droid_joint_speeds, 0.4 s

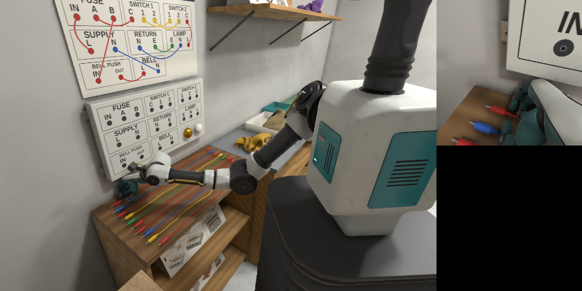R joints 32 8 67 4 -48 48, 669 -291 812, 37 39 -84, 77 -64 3, 9, tips 17 30 106, 18 64 107, 6 43 75, -10 40 66, -22 39 60. Torso joints 339. Base. Camera 320 383 1404, -4 -88 -47, -100 4 0

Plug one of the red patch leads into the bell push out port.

[0.16, -0.07, -0.36, -0.07, 0.20, 0.01, 0.90, 0.000, 0.000, 0.000, 0.000, 0.000, 0.000, 0.000, 0.000, 0.000, 0.000, 0.000, 0.000, 0.000, 0.000, 0.000, 0.000, -0.001, 0.000, -0.002]
